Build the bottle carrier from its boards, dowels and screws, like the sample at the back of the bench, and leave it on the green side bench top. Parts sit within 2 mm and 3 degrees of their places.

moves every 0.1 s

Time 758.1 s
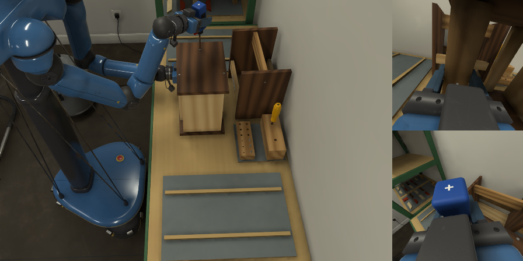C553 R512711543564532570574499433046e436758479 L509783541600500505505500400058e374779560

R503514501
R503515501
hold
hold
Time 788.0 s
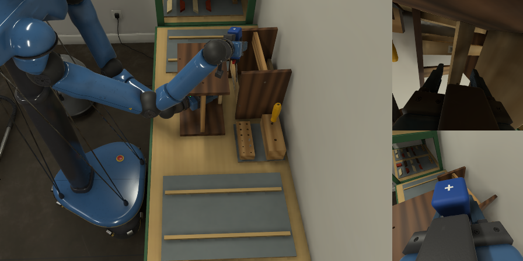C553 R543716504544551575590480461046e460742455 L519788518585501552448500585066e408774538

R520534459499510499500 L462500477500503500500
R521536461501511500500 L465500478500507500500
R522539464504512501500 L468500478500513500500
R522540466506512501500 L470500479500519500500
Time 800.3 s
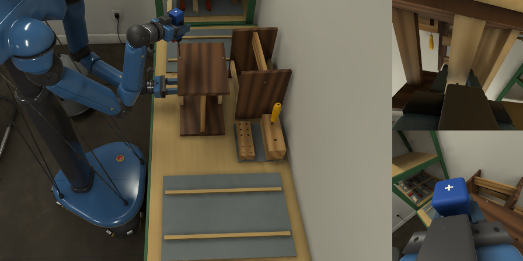C553 R491710530564533569574499433046e428765474 L489788524600499504496500600044e367777569

R504515501 L502500500500499500500
R504515501
R504515501
R504515500
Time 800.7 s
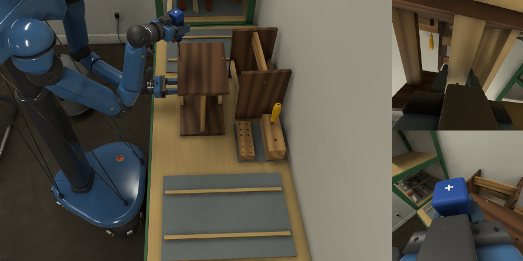C553 R491710530564533570574499433046e428765474 L489788524600499504496500600044e367777569

R504515500
R504515501
R504515501
R504515501
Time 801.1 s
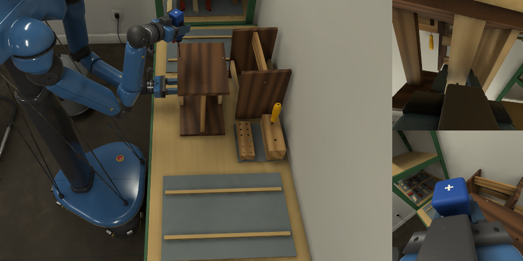C553 R491711530564533570574499433046e428765474 L489788524600499504496500600044e367777569

R504515500
R504515500
R504515501
R504515501 L502500500500498500500
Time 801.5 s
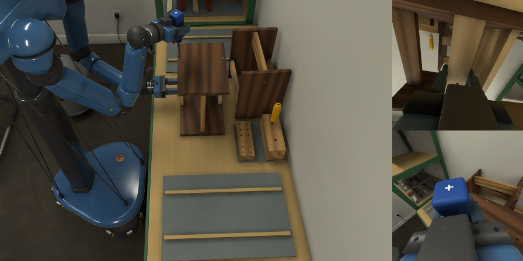C553 R491711530564533570574499433046e428766474 L489788524600499504496500600044e367777569

R504515501
R504515500
R504516500
hold
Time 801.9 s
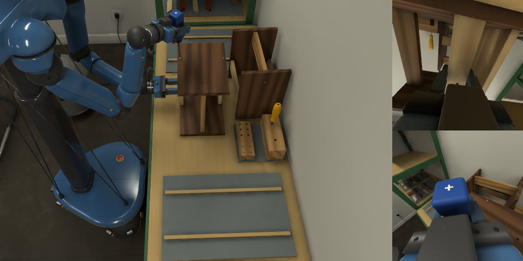C553 R491711530564533570574499433046e427766474 L489788524600499504496500600044e367777569

hold
hold
R504516501
hold
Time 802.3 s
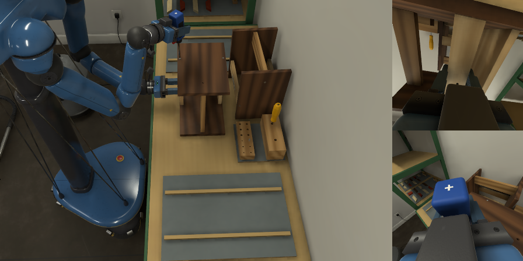C553 R491712530564533570574499433046e427766474 L489788524600499504496500600045e367777569

R504516500
hold
R505516500
hold
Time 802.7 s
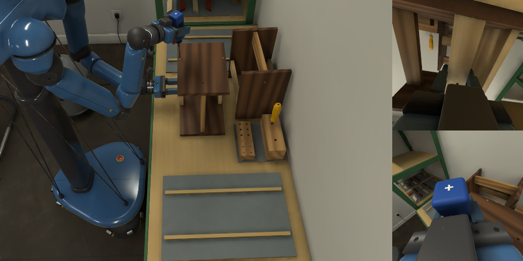C553 R491712530564533570574499433046e427766473 L489788524600499504496500600045e367777569

R504516501
R504516501
R504516500
hold
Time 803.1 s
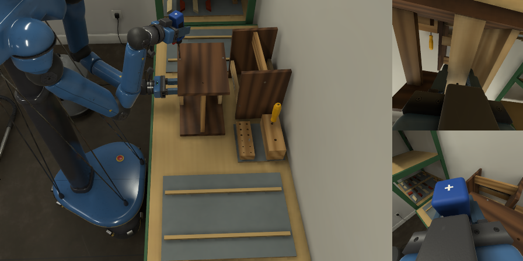C553 R491712530564533570574498433046e427766473 L489788524600499504496500600045e367777569

hold
hold
hold
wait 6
R504512500 L502500500500498500521
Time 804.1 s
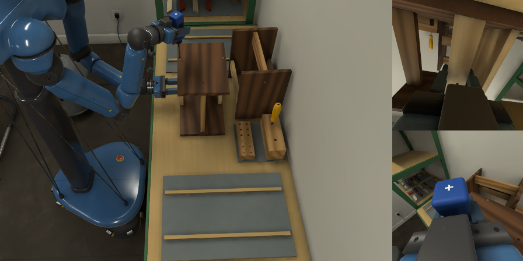C553 R491712530563533570575499434046e426767473 L489788524600499504496500600045e368777569

R504509500
R504502500
R504494499
R505484498499501500500
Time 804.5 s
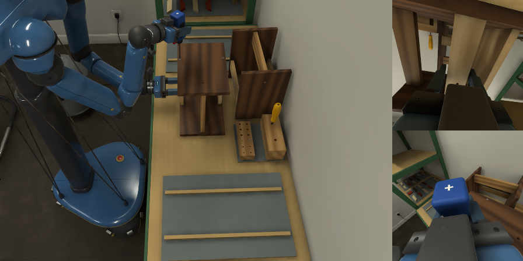C553 R492712531563535569574500432046e429765475 L490788524600499505495500600061e368778569

R507476496499500496500
R515479492500499492500 L495500500500500500500
R526485486500498487500 L491500500500501500500
R537493478500497483500 L487501499500502500500
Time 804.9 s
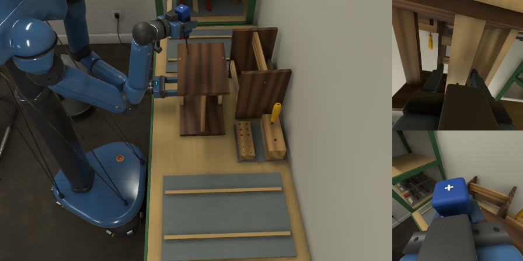C553 R499704527566528570574491433046e435761473 L488788524600500505495500600066e367777570

R544500471500498481500 L483501498500502500500
R546504465500499482500 L479500496500503500500
R545506462500500484500 L478500494500505500500
R543509461501501488500 L481499490500507500500
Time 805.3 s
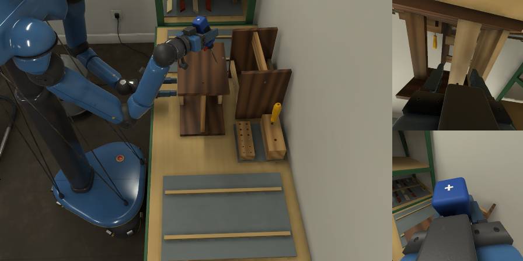C553 R517704515569513571572473435046e435765461 L481788523600500501499500600066e363775576

R542511460502502492500 L487499485500508500500
R541516460502503496500 L494498477500510500500
R541520461503504500500 L500497470500511500500
R540525463503505504500 L505495465500511500500
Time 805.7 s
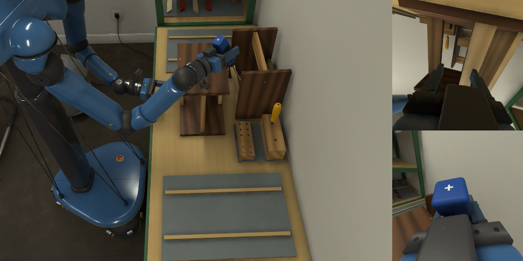C553 R537712496573503569566469432046e436764452 L477787513599500486514500599066e363775578

R538530465502506506500 L510495463500510500500
R535536468502506509500 L515495464500506500500
R532541470502506511500 L520495466
R529545474502507512500 L524496469500498500500
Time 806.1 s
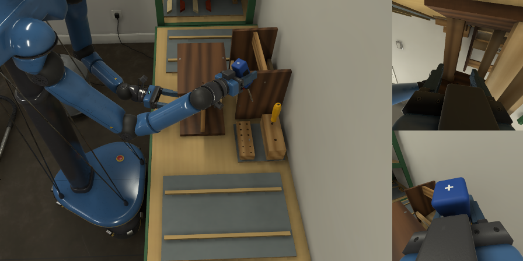C553 R553727481577510563563479425046e439762447 L483785497597500477523500597066e372778570

R527549477501508514500 L527496471500495500500
R522553480501507515500 L525496475500495500500
R518554482500507515500 L520497480500496500500
R512551487500506513500 L514498486500497501500
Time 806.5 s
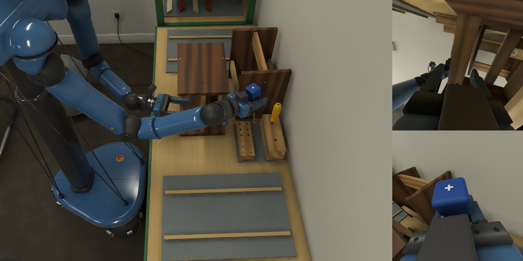C553 R564750471580525554558493419046e441761445 L494784486599499483517500599066e384780557

R508544491499505511500 L508498492500498501500
R504534495499504508500 L503499497500499500500
R501523498499502504500
R499514500500501502500
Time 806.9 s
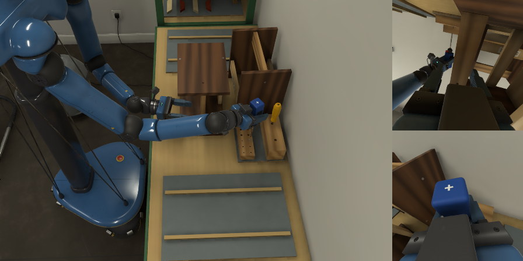C553 R567766468579535550553499415046e442760445 L496783484599500485515500599066e387780554

R499506500
hold
R499499501
hold
hold
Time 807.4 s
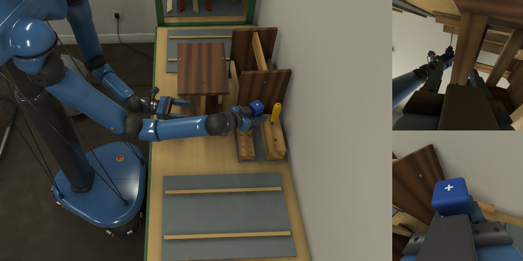C553 R567768468579535550553500415046e441761445 L496783484599500485515500599066e387780554

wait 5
L498499500
hold
hold
hold
R499500500 L502500501500499500510
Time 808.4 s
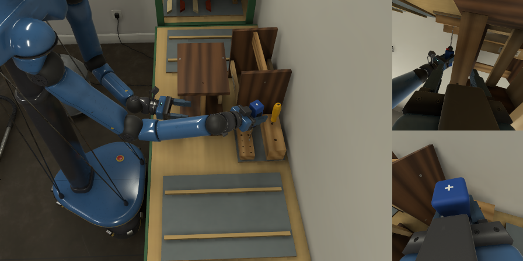C553 R567768468579535550553500415046e441761445 L496783484599500485515500599066e386780554

R499501500 L505500501500497500500
R499502500 L509499501500495500500
R499502499 L513499502500494500500
R499502499 L517500503500493500500
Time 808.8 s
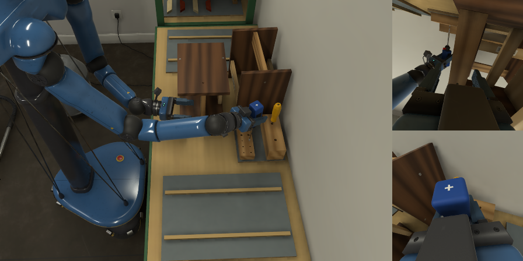C553 R566769468579535550553500415046e441761445 L500783485600500492508500600076e390779550

R499502500 L519500503500493500500
R499503500 L520499503500493500500
R499503500 L519499502500495500500
R499503500 L516500502500496500500
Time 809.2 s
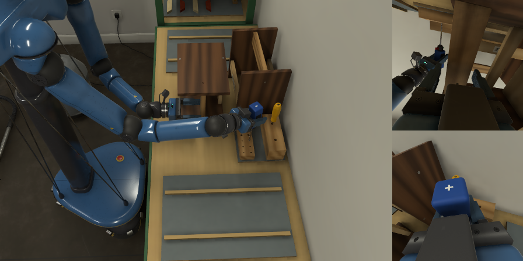C553 R566771468579535550553500415046e441761445 L508783485600500501499500600076e396778544

R499503500 L513500501500497500500
R500503500 L509500500
R500503500 L505500500
hold
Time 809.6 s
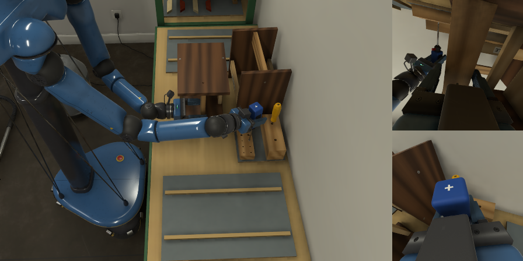C553 R566771468579535550553500415046e441761445 L513783486600500504496500600076e399777541

hold
R500501500
R499498500
R500492500
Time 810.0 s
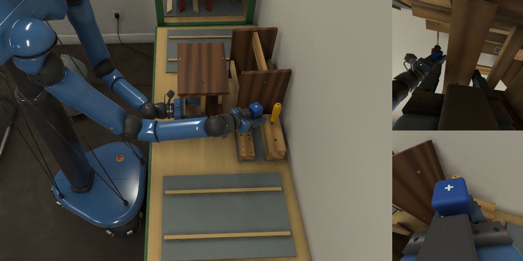C553 R566771468579535550553500415046e441761445 L513783486600500504496500600076e399777541

R500484500
R499473501
R498467503500500499500 L499499501
R496460506500499496500
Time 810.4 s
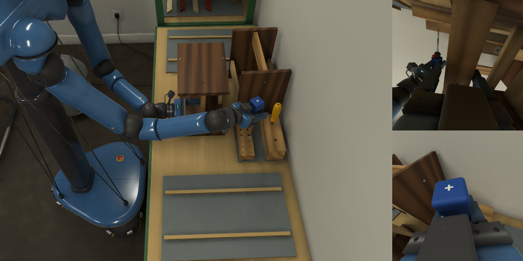C553 R566763468579535549553500415046e442760445 L513783486600500504496500600076e399777541

R494455510501498494500
R491449515502497492500
R488444518503497491500
R484443518504496491500
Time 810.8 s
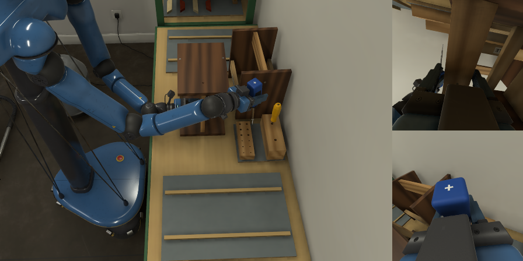C553 R563740474581525553556496417046e443760447 L513783486600500504496500600076e399777541

R480442517505495491500
R476442515504494492500
R474443514504493493500
R470447514503493495500
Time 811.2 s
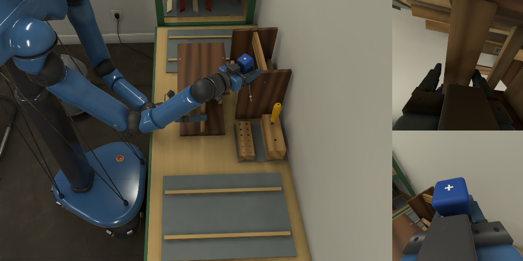C553 R553715481578512561562494422046e444758447 L513783486600500504496500600076e399777541

R466451514502492497500
R461456515500492500500
R456463516497492504500
R452476518494493508500
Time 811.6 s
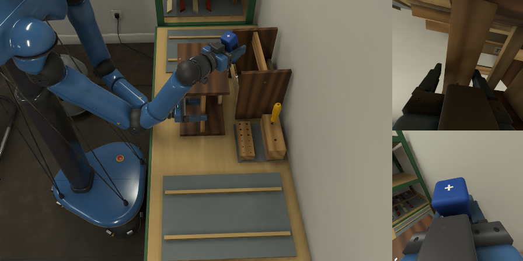C553 R536696488571512569570494429046e448755448 L513783486600500504496500600076e399777541

R452488519493495511500
R458502517492498512500
R467513514492500511500
R479517509495500508500
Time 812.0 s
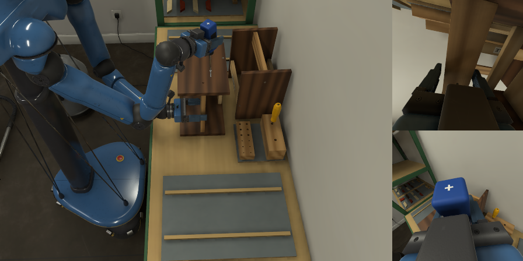C553 R518696495565531569573498432046e451753453 L513783486600500504496500600076e399777541

R489517505497500506500
R496513501
R499507500
R500503500
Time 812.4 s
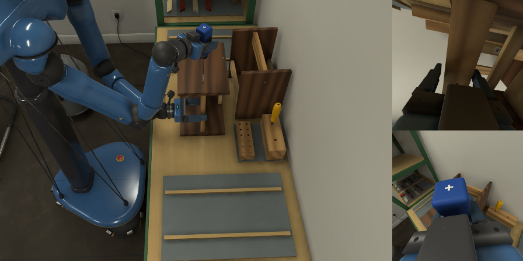C553 R515702496563536569573500432046e448755454 L513783486600500504496500600076e399777541

hold
hold
hold
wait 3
R499500500
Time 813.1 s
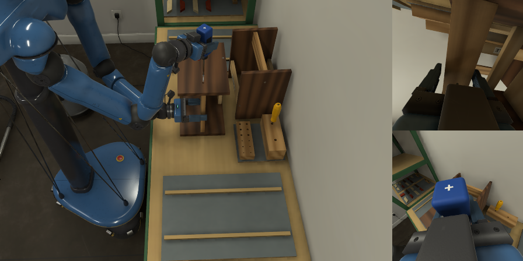C553 R515702496563536569573500432046e448755454 L513783486600500504496500600076e399777541

R499501500
R499504500
R499506500
R499507500
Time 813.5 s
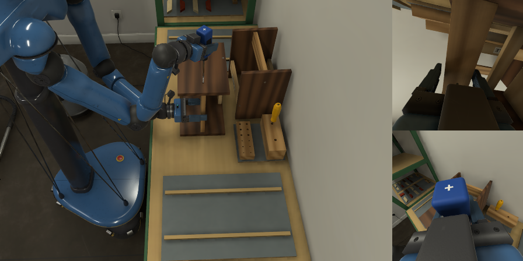C553 R515704496564536569573500432046e446757454 L513783486600500504496500600076e399777541

R499508500500501500500
R499509500
R499509501
R499508500
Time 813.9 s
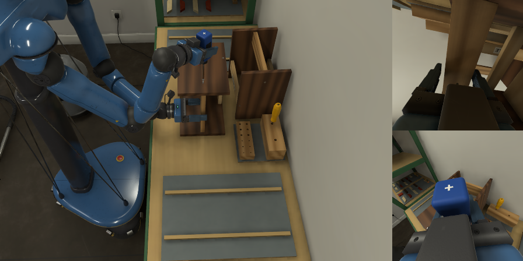C553 R515708496564535568573500431046e443759454 L513783486600500504496500600076e399777541

R499506500
hold
R500506500
hold
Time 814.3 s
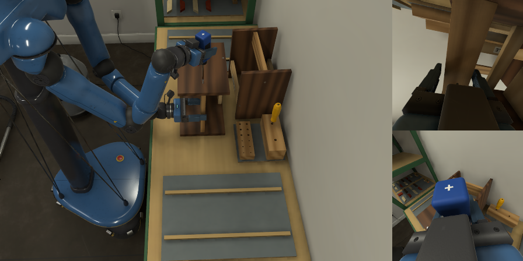C553 R515709496564534568573499432046e442760454 L513783486600500504496500600076e399777541

R502507500
hold
hold
hold
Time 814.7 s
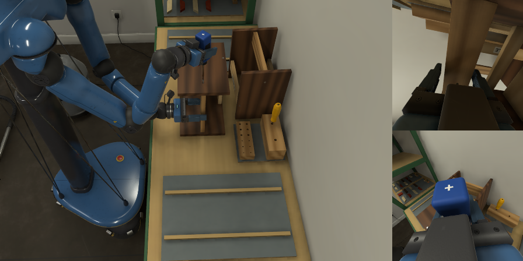C553 R515709497564534568573499432046e442760454 L513783486600500504496500600076e399777541

hold
hold
R501506499
hold
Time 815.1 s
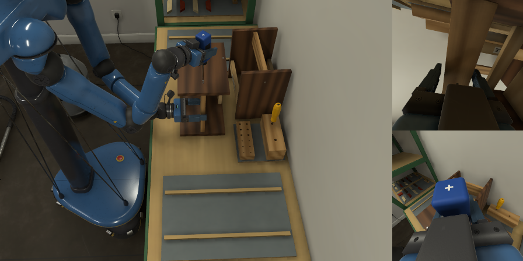C553 R515709497564534568573499432046e442761453 L513783486600500504496500600076e399777541

hold
R501507500
R501509500
R501511500 L501500500
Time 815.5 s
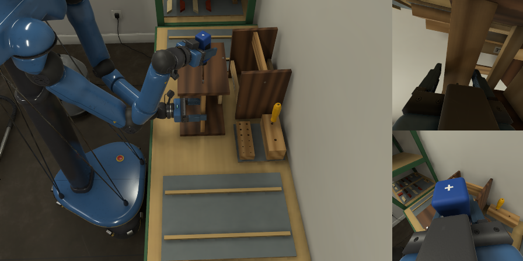C553 R514709496564534568573499432046e441761453 L513783486600500504496500600076e399777541

R502513500 L501500501500500501460
L502500501500500501460
R503514499 L502501500500500500460
hold
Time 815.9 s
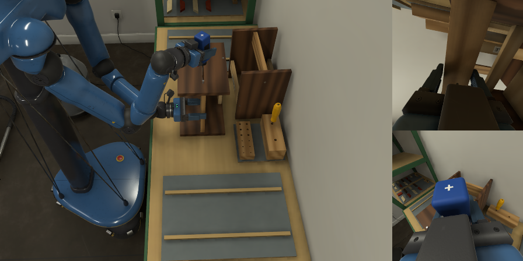C553 R514710496565533569573498432046e440761453 L513783486600500504496500600060e399777541

L502501499500500500460
R504513500 L502501500500500500490
L502501500500500500490
L502501500500500500490
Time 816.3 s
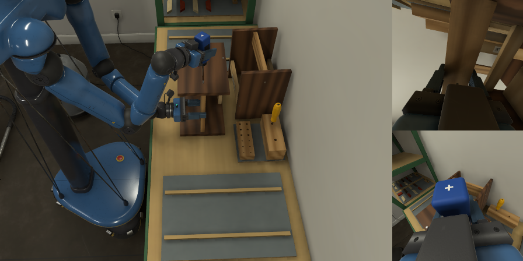C553 R514710496565533569573498432046e440761453 L513783486600500504496500600058e399777541

hold
R503512500
R503512499
R503512499
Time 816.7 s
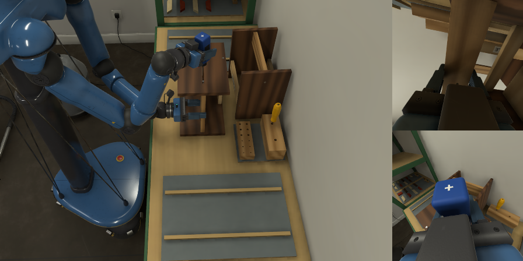C553 R514710496564533569573498432046e440762453 L513783486600500504496500600058e399777541

R503512500
R503512500
R503512500
R503512499
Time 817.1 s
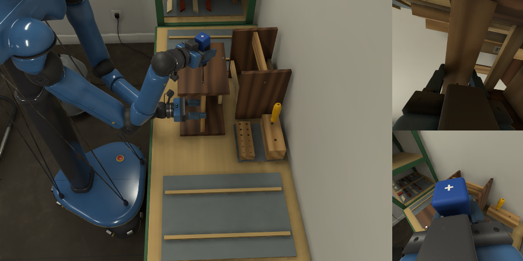C553 R514711497564534569573498432046e440762453 L513783486600500504496500600058e399777541

R503512499
R503513499
hold
hold
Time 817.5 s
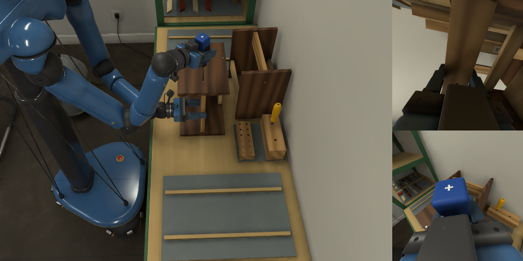C553 R514711496564533569574498432046e439762453 L513783486600500504496500600058e399777541

R503513500
hold
hold
R503513499
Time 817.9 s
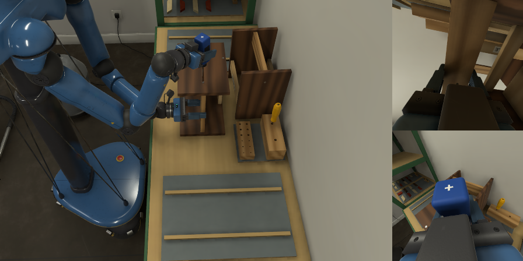C553 R514711496564533569574498432046e439762453 L513783486600500504496500600058e399777541

hold
R503513500
R504513500
hold
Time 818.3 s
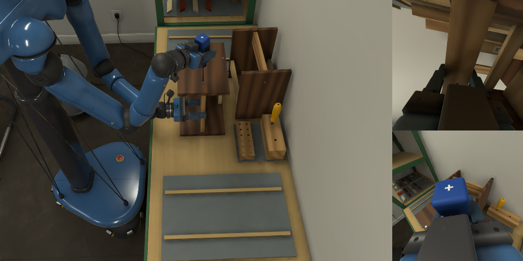C553 R514712497564533569574498432046e439762453 L513783486600500504496500600058e399777541

R503513499
R503513499
hold
R504514500
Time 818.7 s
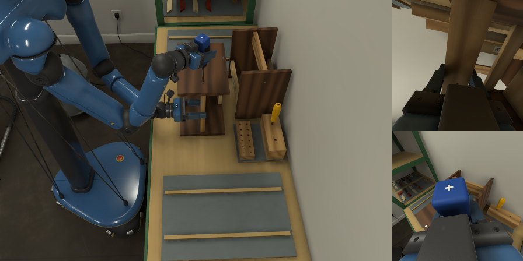C553 R514712496564533569574498432046e439763453 L513783486600500504496500600058e399777541

hold
hold
R503514499
hold
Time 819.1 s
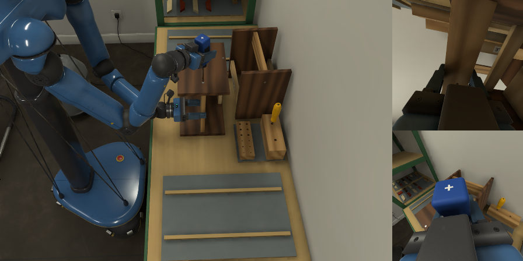C553 R514712497564533569574498433046e438763453 L513783486600500504496500600058e399777541

R504514499
hold
R504514500
hold
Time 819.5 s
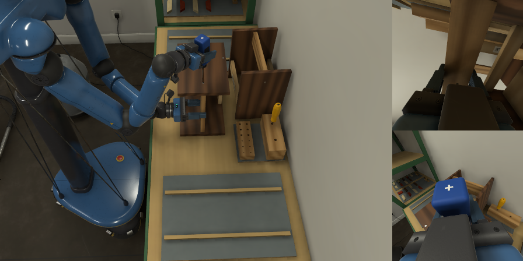C553 R514713497564533569574498433046e438763453 L513783486600500504496500600058e399777541

R504515499
hold
hold
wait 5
R505513499
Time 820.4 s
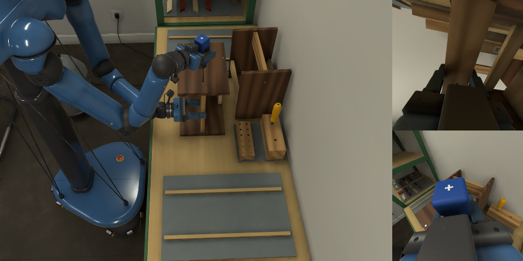C553 R514713497564533570574498433046e438763453 L513783486600500504496500600058e399777541

R505510499
R504504499
R504496499
R503485499500502501500
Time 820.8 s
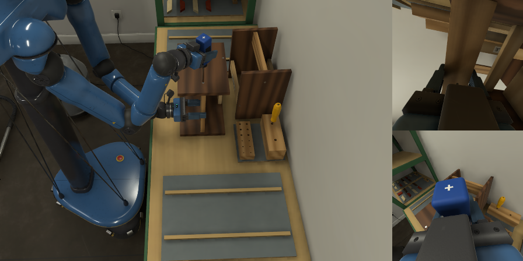C553 R515711496564535568573500431046e440762453 L513783486600500504496500600058e399777541

R505477498501502500500
R515477495503504499500
R526481491504507498500
R538490486506511497500
